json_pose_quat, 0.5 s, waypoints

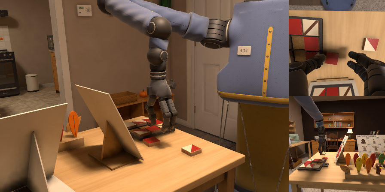R 629 -215 84, 0 1 -100, 34 94 1, 65, tips 0 -44 176, 15 43 178, -15 43 177. Camera 1443 356 435, -76 -60 -23, -61 79 -4
{"arm": {"position": [0.629, -0.215, 0.084], "rotation": [0.001, -0.170, -0.985, -0.004], "gripper": 0.065, "thumb": [0.000, -0.044, 0.176], "index": [0.015, 0.043, 0.178], "middle": [-0.015, 0.043, 0.177]}}

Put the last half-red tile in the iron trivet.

{"arm": {"position": [0.638, -0.083, 0.067], "rotation": [0.005, -0.175, -0.984, -0.007]}}
